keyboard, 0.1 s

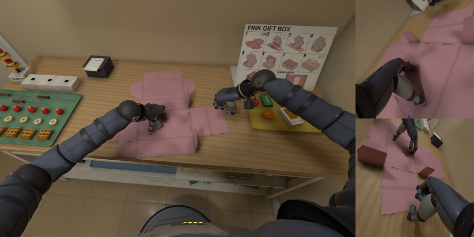R 191 544 435, 4 100 -1, -90 4 44, 5, tips 16 19 106, 20 35 72, 6 43 74, -10 40 66, -22 39 60. L -90 587 402, 0 100 2, -50 2 -86, 96, tips 14 10 123, 21 -100 126, 4 -105 124, -13 -102 122, -28 -101 104. Base. Head -8 54. Camera 601, 0 81 59, 100 0 0

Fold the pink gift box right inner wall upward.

R> d7 f16 L> x13
